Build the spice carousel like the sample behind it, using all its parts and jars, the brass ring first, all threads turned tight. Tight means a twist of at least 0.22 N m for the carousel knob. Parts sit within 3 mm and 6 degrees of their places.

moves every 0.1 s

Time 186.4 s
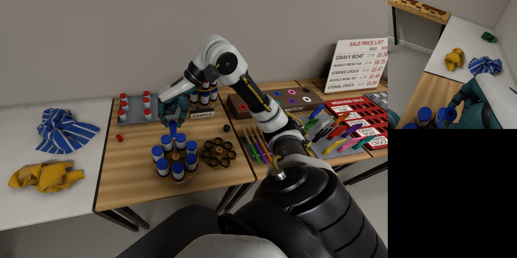C551 R484588323497595468400496498008t515530624i516563625m507544566r490541559l479541553e568592315 E463548

R499505499
hold
R499499499501500500500
hold
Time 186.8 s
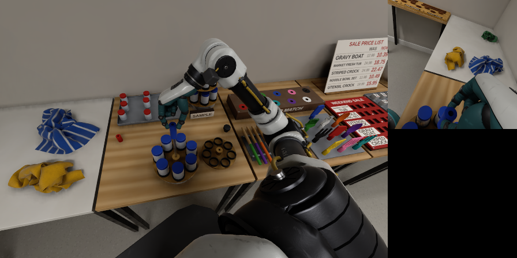C551 R484590323497595468400496498008t515530624i516563625m507544566r490541559l479541553e568593315 E463548

hold
R499516499
R499535499
R499550498
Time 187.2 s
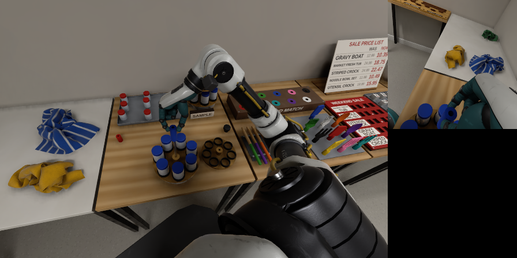C551 R484596323497595469400497498008t515530624i516563625m507544566r490541559l479541553e569595312 E463548

R499552498
R499552499
R499550499
R500540499
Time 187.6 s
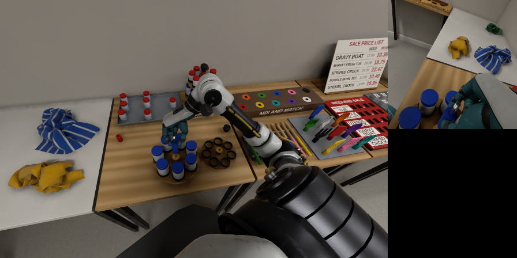C551 R484616323497595468400496498008t515530624i516563625m507544566r490541559l479541553e568607301 E463548

R500527499t500505499i500496499
R500512499t500502500i500499500
R499504499t500499500i500501500
Rt500497500i500503500
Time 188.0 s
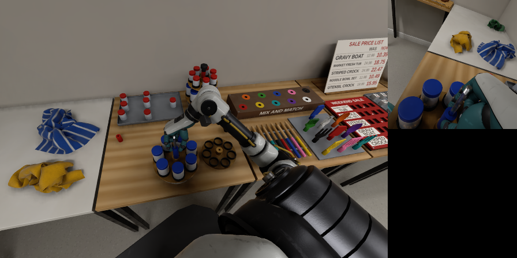C551 R484623323497595469400496498008t515530624i515563626m507544566r490541559l479541553e567611297 E463548

Rt500496500i500503500
hold
Ri500502500m500500502r500500502l500499502
Rm500501504r500499504l500499504
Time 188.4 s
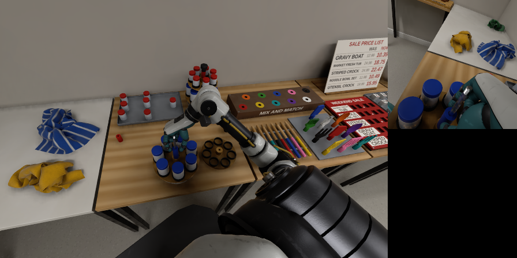C551 R484623323497595469400496498014t515526624i516567626m507544567r490541560l479540554e567611297 E463548

Rr500499504l500499504
Rm500501503r500500504l500499504
Rr500500502l500500502
Rm500500502r500500502
Rl501500501
Rm499500502
